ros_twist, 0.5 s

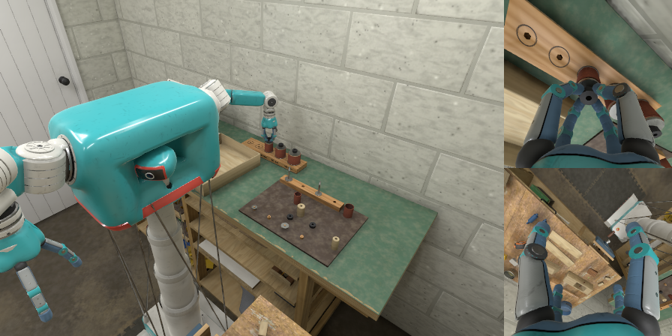R 298 -379 454, 1 -9 -100, 2 100 -9, 126, tips 0 -73 123, 72 0 123, 0 72 123, -72 0 123. L -92 737 105, 1 0 -100, 17 99 0, 19, tips 0 18 123, 17 0 123, 0 -14 123, -16 0 123. Base. Camera 775 -360 901, -55 61 -58, 75 66 -1

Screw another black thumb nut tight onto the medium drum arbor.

right_twist: {linear: {x: 0.000, y: 0.000, z: 0.000}, angular: {x: 0.00, y: 0.00, z: 0.00}}
right_gripper: {position: 0.126}
right_thumb: {thumb_x: 0.000, thumb_y: 0.000, thumb_z: 0.000}
right_index: {index_x: 0.000, index_y: 0.000, index_z: 0.000}
right_middle: {middle_x: 0.000, middle_y: 0.000, middle_z: 0.000}
right_ring: {ring_x: 0.000, ring_y: 0.000, ring_z: 0.000}
left_twist: {linear: {x: 0.000, y: 0.004, z: -0.001}, angular: {x: 0.00, y: 0.00, z: 0.28}}
left_gripper: {position: 0.027}
left_thumb: {thumb_x: 0.000, thumb_y: 0.024, thumb_z: 0.007}
left_index: {index_x: 0.026, index_y: -0.002, index_z: 0.009}
left_middle: {middle_x: 0.002, middle_y: -0.031, middle_z: 0.012}
left_ring: {ring_x: -0.028, ring_y: -0.002, ring_z: 0.009}
cmd_vel: {linear: {x: 0.000, y: 0.000}, angular: {z: 0.000}}
